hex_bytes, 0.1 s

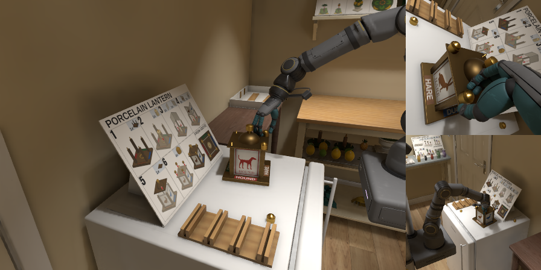R 197 327 768, 0 100 0, -90 0 -44, 28, tips 13 19 104, 18 59 105, 3 60 105. Base. Camera 459, -1 40 92, 100 3 0

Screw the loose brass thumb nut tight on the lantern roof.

7FB8068037FE7FF81CB727FF82B7FF8007CA7FF8007C87FE800800800
